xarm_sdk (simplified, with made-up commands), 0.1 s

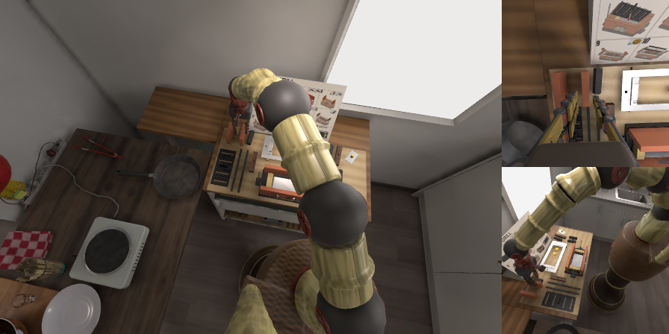R 587 476 124, 0 1 -100, 17 -99 -1, 32. Base. Camera 36 221 1047, 38 14 -91, 36 -93 0
arm.set_servo_cartesian([586.6, 475.6, 124.0, -179.4, 0.0, 9.7])
arm.set_gripper_position(204)
base.move(0.0, 0.0, 0.0)

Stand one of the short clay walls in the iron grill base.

arm.set_servo_cartesian([587.3, 475.5, 119.9, -179.4, 0.0, 9.6])
base.move(-0.1, 0.2, 0.0)
